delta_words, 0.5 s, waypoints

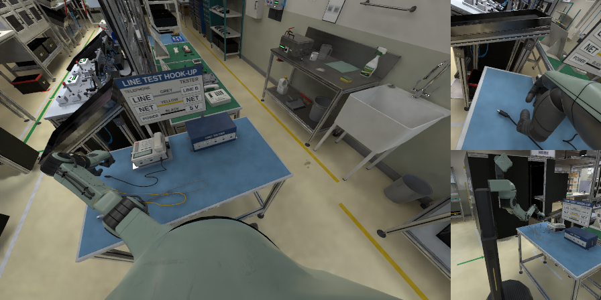R -638 674 432, -14 99 1, 10 0 100, 9, tips 22 36 128, 23 77 130, 8 53 89, -14 48 80. Base. Head -12 50. Camera 768, 0 77 64, 100 0 0

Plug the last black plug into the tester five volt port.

R left 3 down 50 tipaway 0 open 1t500499500i500500500m500500500r500500500 B500500500
